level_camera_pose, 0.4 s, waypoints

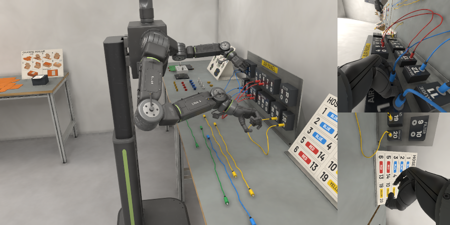R 317 513 1017, 37 68 -64, 90 -7 44, 13, tips 14 22 91, 14 57 92, 6 37 62, -8 34 56, -18 33 51. L 449 479 1752, 64 77 0, -8 6 99, 13, tips 15 -22 90, 14 -58 91, 6 -37 59, -8 -34 53, -17 -32 48. Base. Camera 687, -2 38 92, 100 5 0
R579628504537568436590493544013t500500500i500500500m500500500r500500500l500500500 L612620688564577500492506599013t500500500i500500500m500500500r500500500l500500500 B500500500

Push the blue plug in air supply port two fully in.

R580629504537568436589493544013t500499500l500500501 L605615690563578500492506599014t500501500m500500503r500500503l498499506
